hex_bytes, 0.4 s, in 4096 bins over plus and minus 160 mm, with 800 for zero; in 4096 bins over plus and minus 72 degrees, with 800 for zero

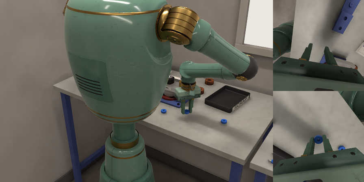R 218 752 1240, 0 100 0, -96 0 -27, 27. L -56 687 1447, 0 100 0, 51 0 86, 40. Base. Camera 798, -1 46 89, 100 3 0

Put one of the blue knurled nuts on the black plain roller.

5027F94878047F94F8FFF800800800800800800A28800800800
